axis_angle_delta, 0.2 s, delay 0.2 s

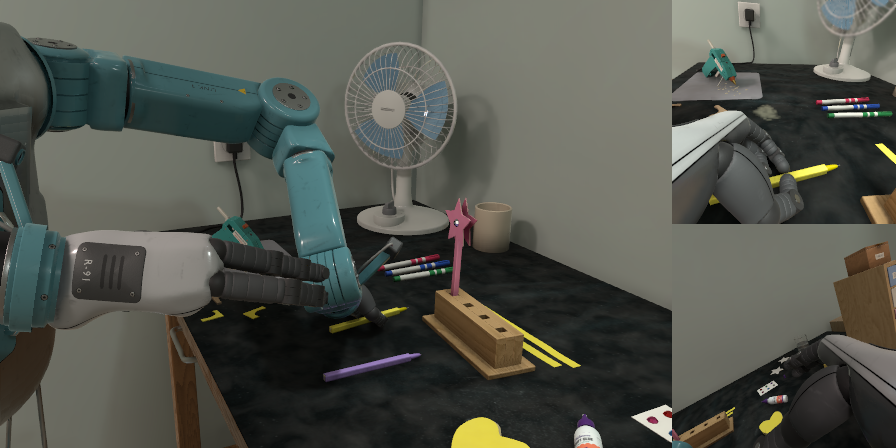R 470 38 228, 18 89 -42, 98 -12 15, 96, tips 15 -12 123, 21 106 124, 4 106 125. L 446 458 2, 41 56 -72, 80 -60 0, 0, tips 18 -35 106, 19 -54 108, 7 -44 69. Camera 685 -344 402, -33 90 -29, 94 35 0

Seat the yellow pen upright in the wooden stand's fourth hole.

right position: 0.0 0.0 0.0
left position: 0.0 0.0 0.5; rotation: -0.84 -0.32 0.43 1.1; gripper: 0.0; thumb: 0.0 -0.2 -0.1; index: 0.0 0.3 -0.1; middle: 0.0 0.0 -0.3
